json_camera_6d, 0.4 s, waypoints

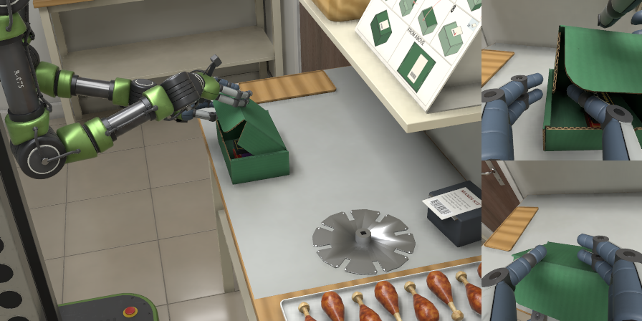R -2 -177 1776, 78 8 62, 50 51 -70, 40, tips 0 -29 145, 12 28 146, -12 28 147. L -42 -140 1874, 99 2 16, 12 51 -85, 31, tips 0 15 144, 12 -32 146, -12 -33 147. Base. Camera 996, -7 -84 -54
{"right": {"position": [-0.002, -0.177, 1.776], "rotation": [0.373, -0.857, -0.356, 0.501, 0.509, -0.700], "gripper": 0.040, "thumb": [0.000, -0.029, 0.145], "index": [0.012, 0.028, 0.146], "middle": [-0.012, 0.028, 0.147]}, "left": {"position": [-0.042, -0.140, 1.874], "rotation": [0.101, -0.857, -0.505, 0.121, 0.514, -0.849], "gripper": 0.031, "thumb": [0.000, 0.015, 0.144], "index": [0.012, -0.032, 0.146], "middle": [-0.012, -0.033, 0.147]}, "base": [0.000, 0.000, 0.000]}

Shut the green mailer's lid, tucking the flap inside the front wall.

{"right": {"position": [-0.004, -0.176, 1.776], "rotation": [0.374, -0.854, -0.360, 0.499, 0.513, -0.698], "gripper": 0.040, "thumb": [0.000, -0.029, 0.146], "index": [0.012, 0.028, 0.146], "middle": [-0.012, 0.029, 0.146]}, "left": {"position": [-0.122, -0.123, 1.846], "rotation": [0.074, -0.851, -0.520, 0.023, 0.523, -0.852], "gripper": 0.042, "thumb": [0.000, 0.029, 0.145], "index": [0.012, -0.029, 0.147], "middle": [-0.012, -0.029, 0.147]}, "base": [0.000, 0.000, 0.000]}
